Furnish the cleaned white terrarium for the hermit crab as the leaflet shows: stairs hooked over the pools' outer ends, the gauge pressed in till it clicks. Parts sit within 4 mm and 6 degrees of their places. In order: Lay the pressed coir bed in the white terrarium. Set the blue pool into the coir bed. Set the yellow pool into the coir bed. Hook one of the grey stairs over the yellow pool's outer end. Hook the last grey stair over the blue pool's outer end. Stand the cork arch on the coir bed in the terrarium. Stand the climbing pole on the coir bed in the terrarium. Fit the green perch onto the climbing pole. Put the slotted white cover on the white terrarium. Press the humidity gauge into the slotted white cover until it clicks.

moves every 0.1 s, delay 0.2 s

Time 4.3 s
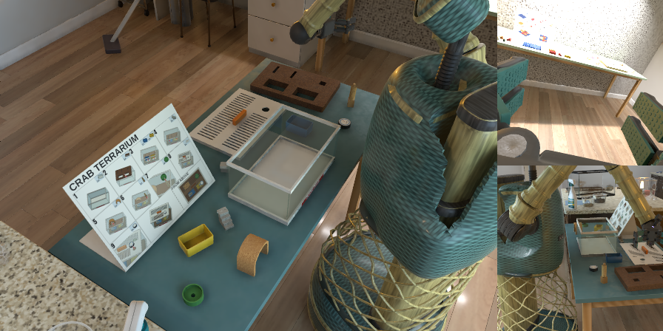C545 R594711670576507565565496424112e614611597

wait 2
R499501499499500500500
R499504497496499500500
R498507496494499501500e508500507
R497509494492499501500e511500511
R496511493490498501500e513500512
R494513490488497501500e515500514
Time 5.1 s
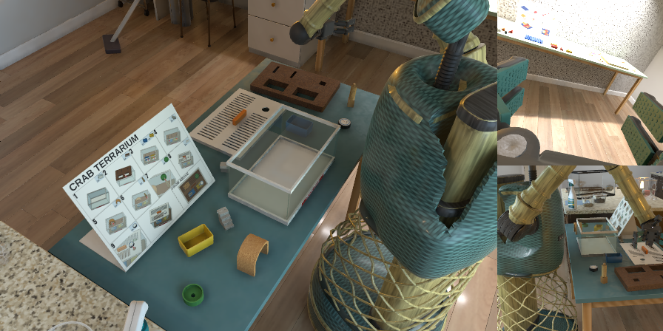C545 R593713669575512565566491425112e616611599

R493513488486496502500e519501516
R492513487485496502500e522500517
R492513485483495503500e524502519
R490512483482494503500e527502521
R489510481482492503500e529503522
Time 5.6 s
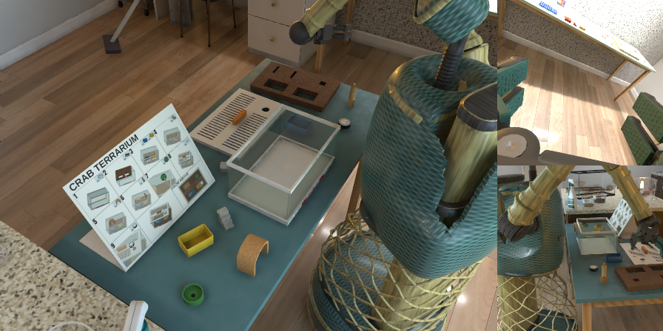C545 R589721663570531564571475434112e625612607

R488507480481491504500e531504522
R488505479480490505500e533505522
R485502476482488505500e534508524
R482499473484485505500e533513525
R482496471485482505500e534515526
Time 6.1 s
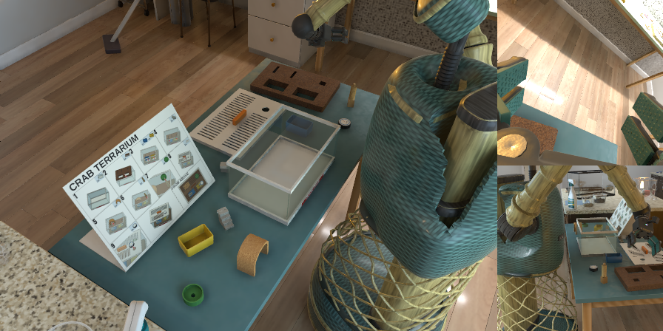C545 R582725651556558560583461460112e641614618

R483491471487481506500e535516525
R485486473489481507500e536517524
R487482475491481508500e536518522
R490479478492482508500e536519520
R493476480494483508500e535519519
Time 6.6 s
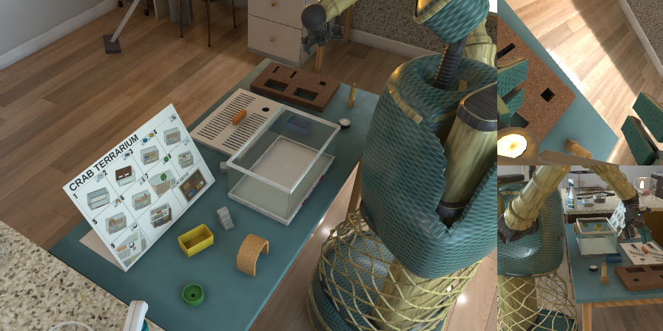C545 R573720636528577558594466500112e659621631

R495474482496484508500e534519517
R497472484497485508500e533518514
R500472486498486508500e532518512
R502472489500487508500e530517511
R503475491501489507500e526516509
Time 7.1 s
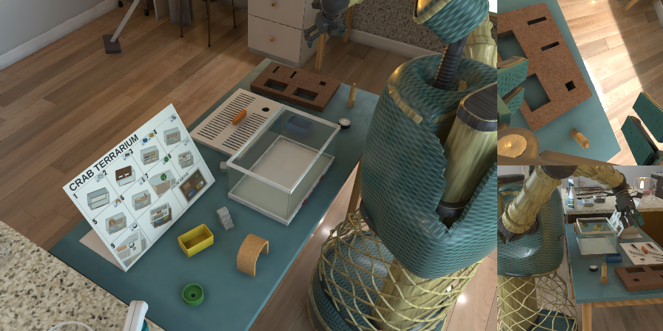C545 R570706626497584555593482533112e678631640

R504477493501490506500e524514507
R504479494501491506500e522512505
R505482495502493505500e518510504
R505485497502495504500e514509503
R503488497501496503500e511507502
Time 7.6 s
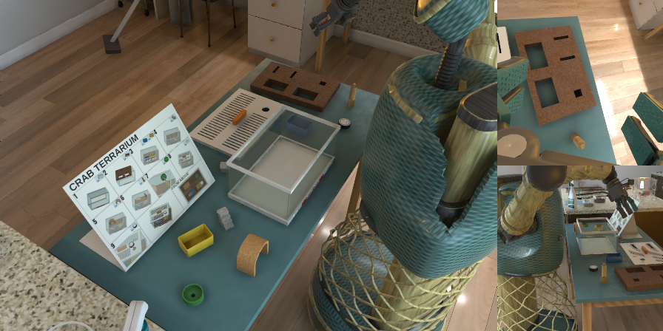C545 R572692621476581553586492550112e693639644

R502492498501498502500e507505502
R501496499501499501500
hold
hold
R500500500
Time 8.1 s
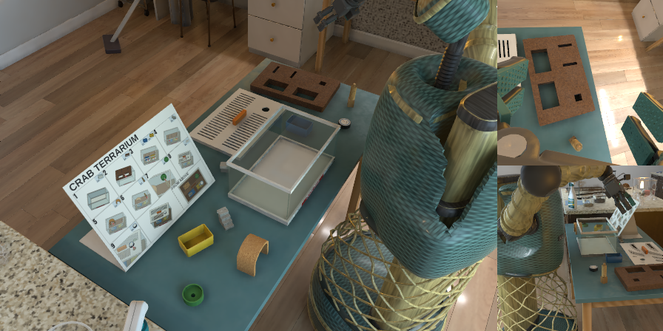C545 R573688620470579554584495555112e698642645

B496500496
B485500485
B471501471
R504497496 B459502459
B450502451
B444503445
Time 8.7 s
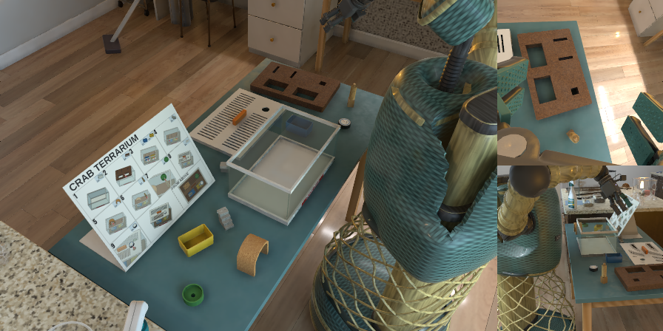C545 R582688618473579555586495551112e708642636

B442503442
R501499499 B443503445
B448502451
B458502460
B470501471
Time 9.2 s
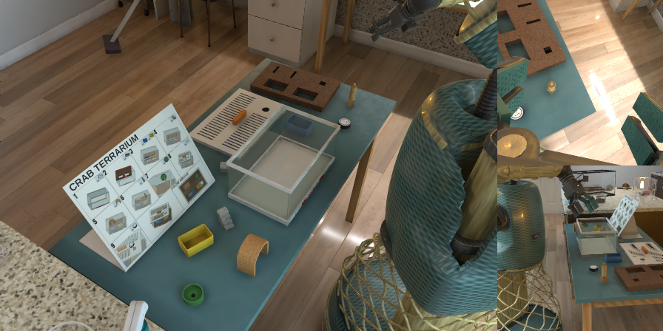C545 R623687598484579560595495532112e749643591

R498501502 B484501486
R496501502 B494500499
B496500510
B493500521
B488500531
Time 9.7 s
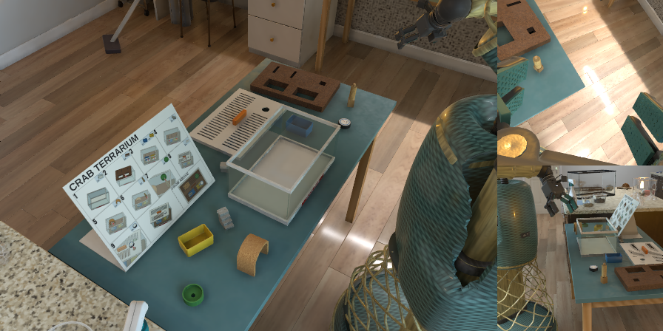C545 R637687587489579561597495523112e763642568

B484500542
R498500500 B481499552
B478499560
R498500499 B474499565
B472498571
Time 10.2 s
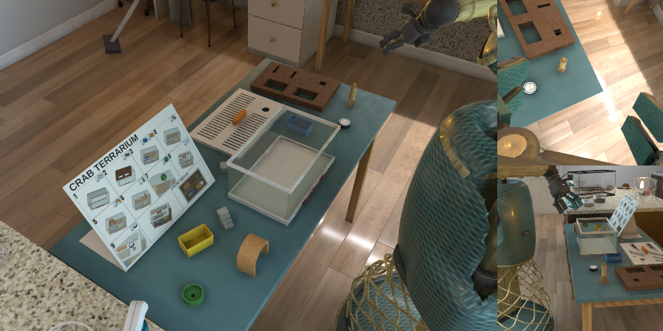C545 R620688576482579559593495536112e747642574

R500499498500499500500 B471498576
B470498577
R500500500 B469498578
B469498579
B469498577
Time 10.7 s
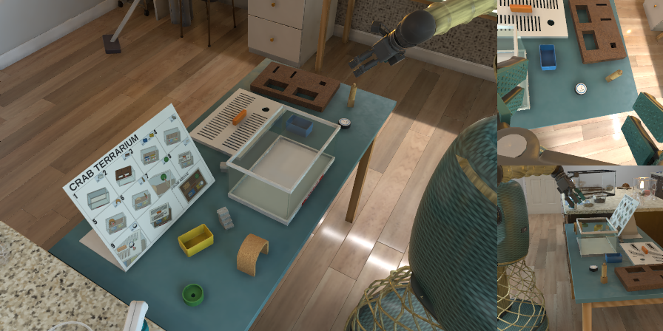C545 R590688547466579551580495560112e713642580

B471498574
B473498569
B475498562
B478499554
R501500500 B482499545
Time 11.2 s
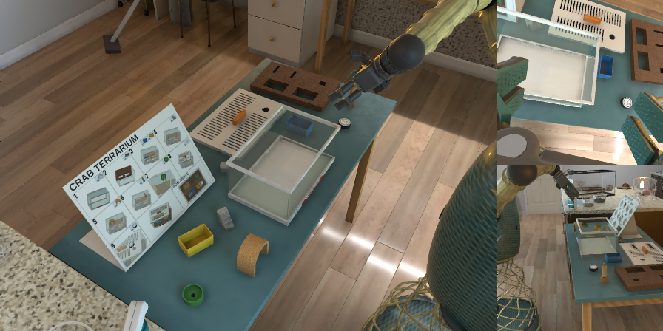C545 R568688509453579540559495580112e677642576

R501500501 B486499536
R500500501 B489499526
R500500501 B493499516
R501500501500501500500
hold
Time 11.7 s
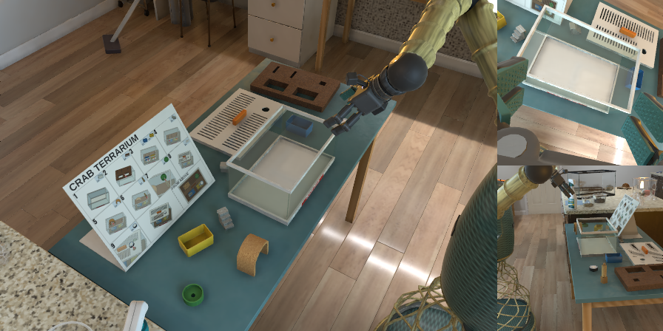C545 R561688485447579532545495589112e658642569

hold
hold
R500500500 B500500500
R499503507500502499500
R498507517499504498495
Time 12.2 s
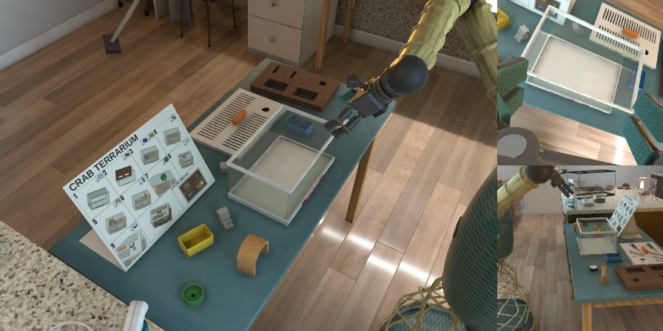C545 R561688484447579532545495589112e656642568

R496513530498509497500
R495518542497514496492
R494519547496516495500e510518513
R494519548495517495496e509519513
R494520549495517495500e509518512
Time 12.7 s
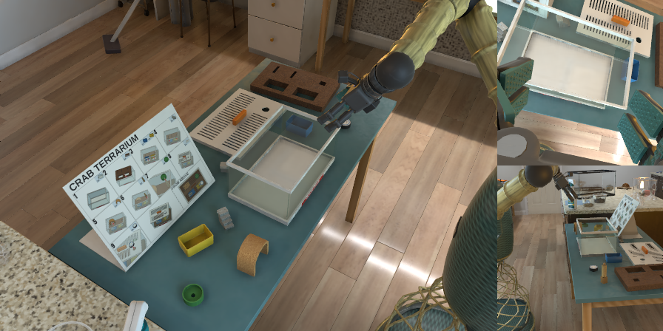C545 R559693497455582536556495582103e660647572

R494520549495517496497e509517510
R495521548495516496500e509517509
R494520548495516496496e508517509
R494520548495517497500e506516508
R494520548495517497496e506516508
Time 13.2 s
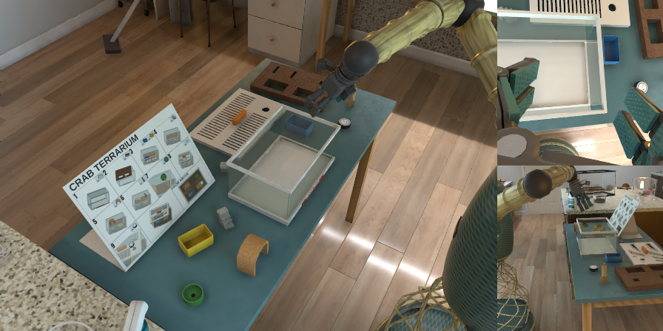C545 R556704524475589538579497561096e665657578

R494519548495516498500
R493519548494516498497
R494519548494517498500
R494520548494516499496
R493520548494516500500
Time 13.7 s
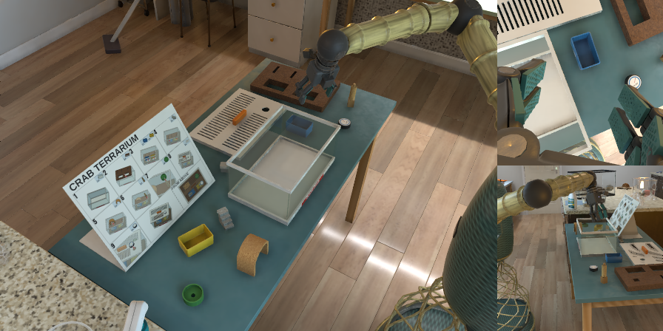C545 R553715552491594532594497533084e669666582

R493520548494516500497e498516504
R493519547494516500500e498517504
R493519547494517501496
R493519548494517501500
R493519548494516502496
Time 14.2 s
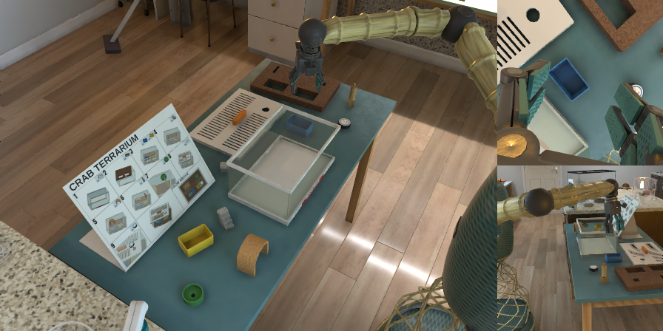C545 R550727579502598521600498503077e669674584

R493519548495516502500
R493520547495516502497
R492519547495515503500
R492519547495514504500
R492518546496512503500e484517498
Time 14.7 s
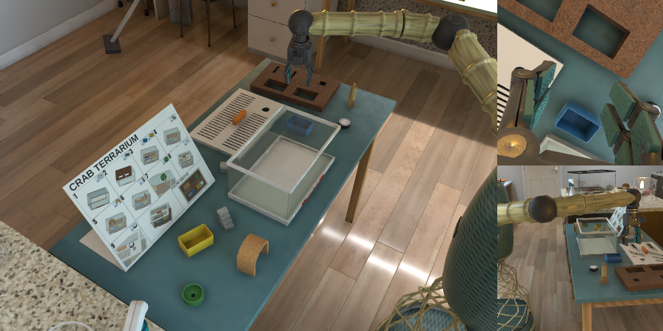C545 R546738606504600507596498471065e664681585

R493517542498509502500
R495518526
R498516509501501501500
R499508500
R499502498
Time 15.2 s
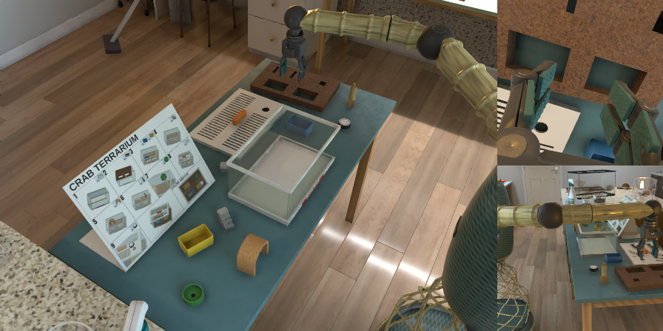C545 R543749629501600499588499453065e655689584

hold
hold
hold
hold
hold
R499498498
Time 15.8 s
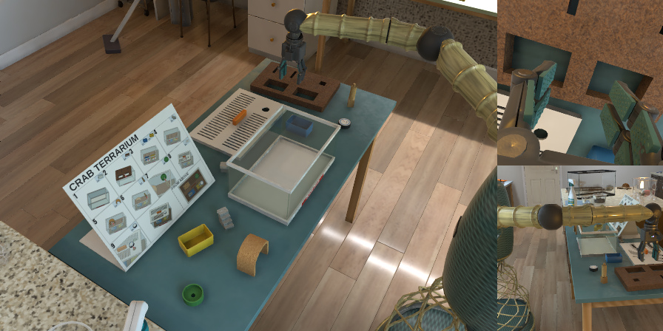C545 R543751629500600500588500453065e655690584

hold
R500499499
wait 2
R500506501
R499514503
R499524503
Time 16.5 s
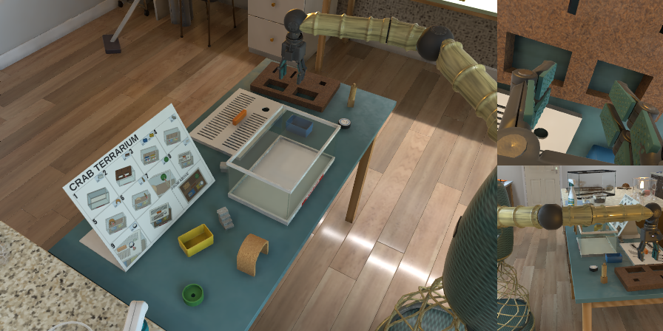C545 R543751629500600500588500453065e655690584

R500529501
R500526500
R500520500
R500514499
R500510499
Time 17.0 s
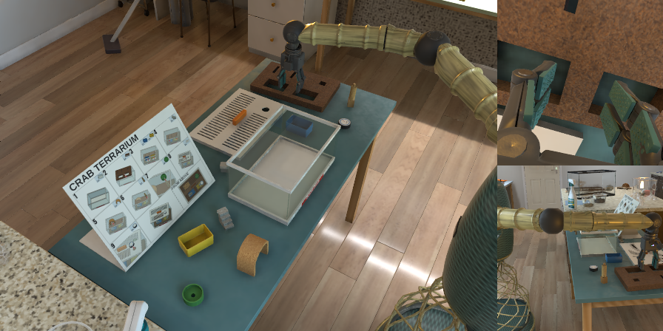C545 R543764630500600500588500453065e654695584

R500505500
hold
R500499499
R500499499500501500466
hold
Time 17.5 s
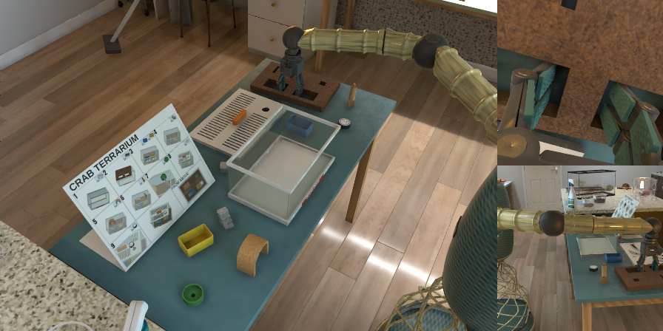C545 R543769630500600500588500453065e654697584

R500499499500500500500
hold
hold
hold
R500499499500500500490
hold
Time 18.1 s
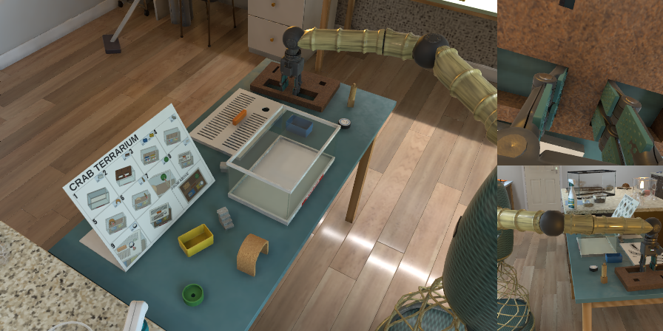C545 R543769630500600500588500453039e654697584

hold
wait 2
R500491499
R500481498500499500500
R500467490501496500500
R499457479502491500500
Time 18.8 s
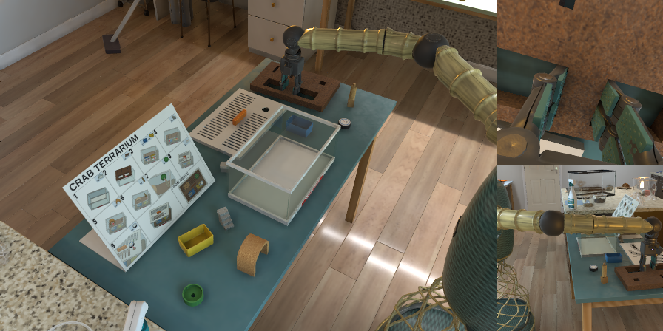C545 R543767630500600499588499453039e654697585

R500453470501487499500e510483501
R500455465501486499500e510485501
R499459463501485500500e510482500
R499460461500484500500
R500462457500483499500
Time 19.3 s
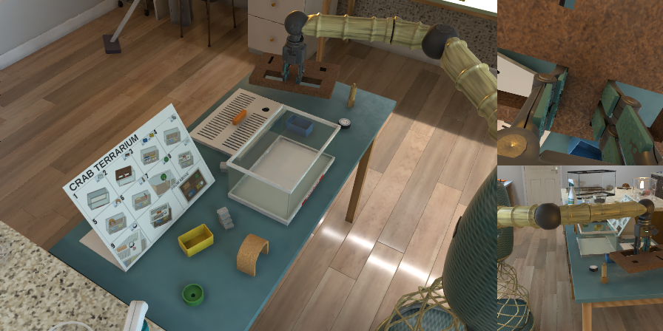C545 R543746616500600500596500472039e659688585

R500465455501483499500
R499469453501483500500
R499473451500482500500
R500477450500482500500
R500480448501482500500e498493498
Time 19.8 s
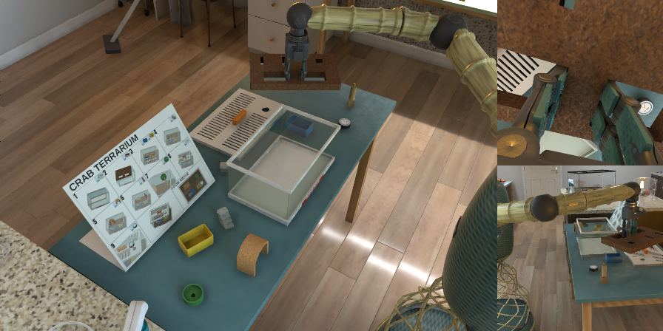C545 R542728592500600500600500504039e663679584

R499484446501482500500
R499488446500483500500
R499492445500483500500
R499494445501483500500
R499496445501483500500e487497495
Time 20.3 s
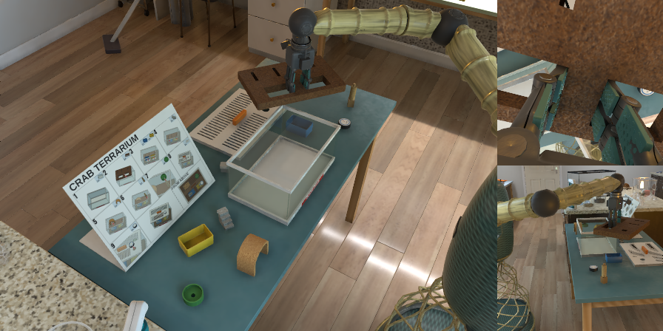C545 R542720564500600500593500538039e661675583

R500497445500483500500
R500498445500483500500
R499497445501483501500
R499497444501483501500e479496491
R499497445500484500500
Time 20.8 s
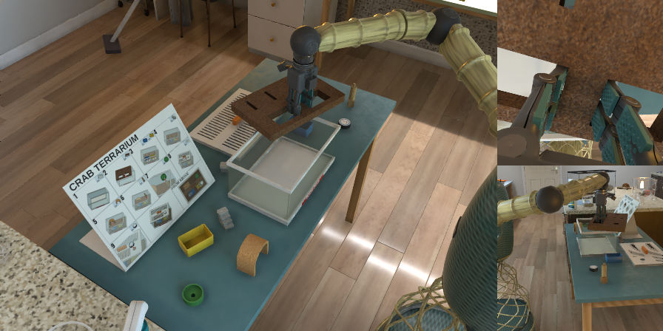C545 R541720534501600500575500566039e654672580

R499498447500486500500
R500499451500488501500
R500504467500492501500
R500509485
R499508496500499501500
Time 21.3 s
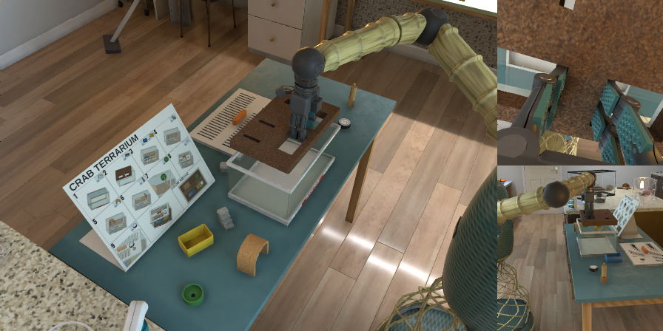C545 R541720506501600500554499584039e642669574

R500502499
R500497499501500501500
hold
R500499500
R501504499e500506502
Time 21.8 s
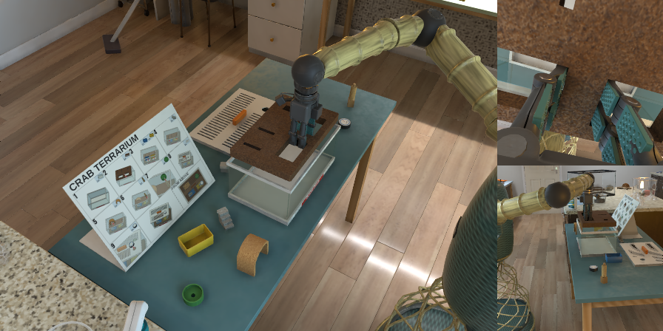C545 R541722504501600500553500585039e639670573

R502507498e499508502
R501509498e500504501
R500508499
R500508499
R500510500
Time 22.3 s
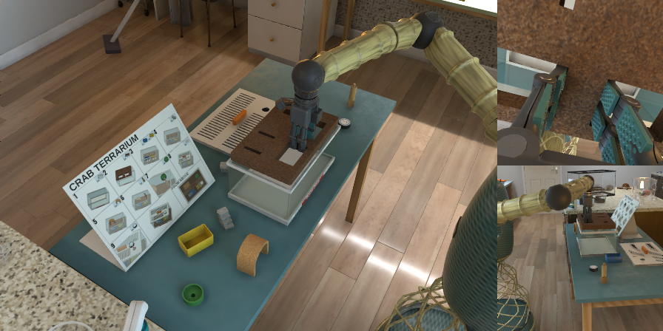C545 R541727503501600500553500585039e639673574

R500518500
R500526500501500500500
R500534499503500499500
R500536498e491514499
R500531498e496517502
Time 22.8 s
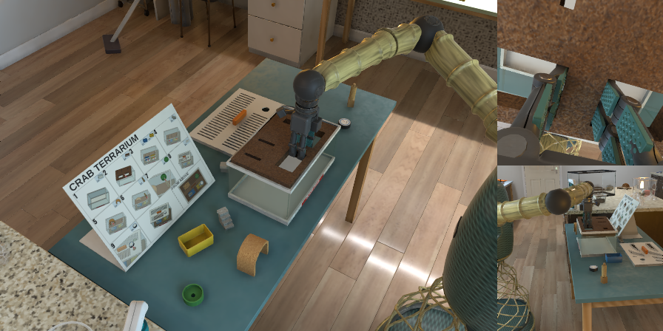C545 R541737504499600499553501585039e641677576

R500531499
R500532499
R500531499
R500525499
R500520499
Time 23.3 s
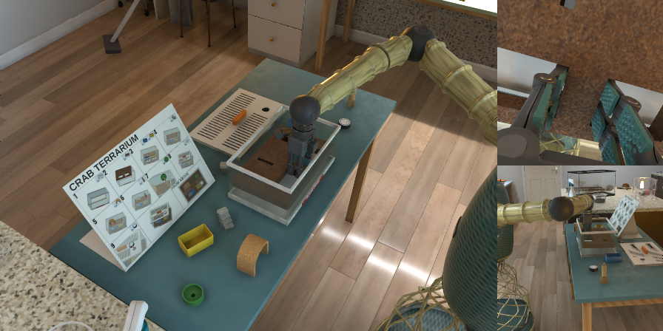C545 R541757504500600500553500585039e637685576

R500514499
R500509499e498509500
R500504499e499506500
hold
hold
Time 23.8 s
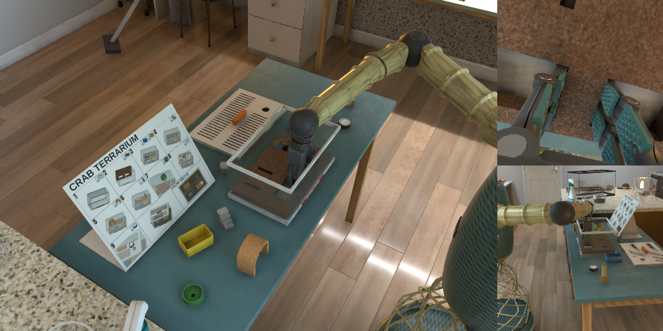C545 R541766504500600502553498585039e636690576

hold
R500500499498500499515
hold
hold
hold
hold
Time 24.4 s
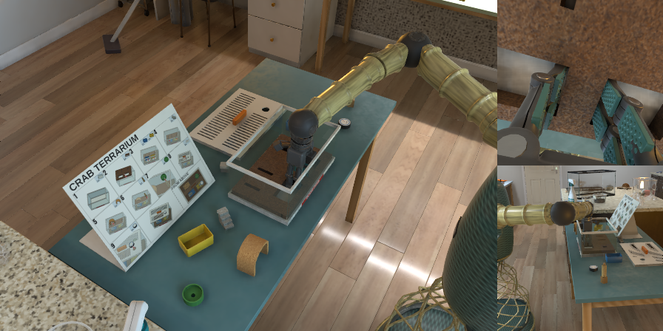C545 R541766503501600501553499585051e635691576

hold
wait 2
R501500501
hold
R500500500
hold
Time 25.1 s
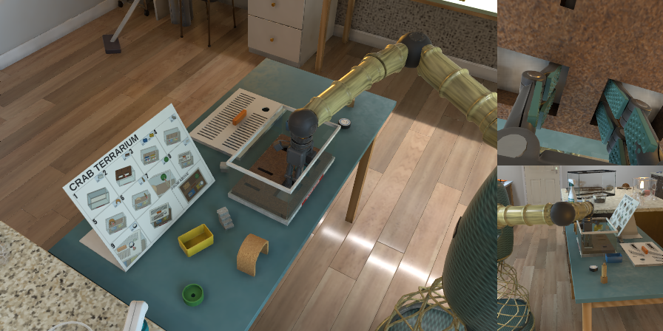C545 R541766504501600500553499585054e636691576

hold
R500492500
R500483501500501500503
R501472506500505500500
R501464513500509500506
R502461519500514500500
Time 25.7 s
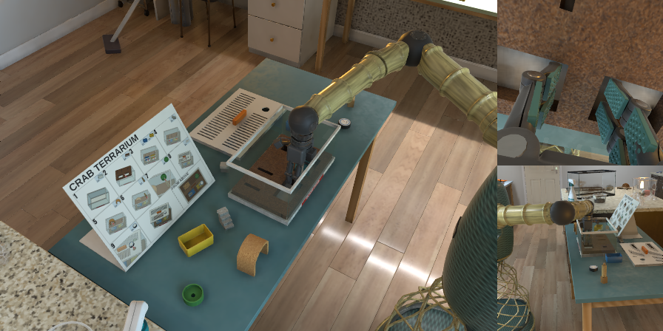C545 R541763504501600500554499584056e636689576

R502462522500517500505e517484505
R502463523500517500500e517487505
R502463525500517500505e516486504
R502465525500518500500e516485503
R502467527501518500506e516486503
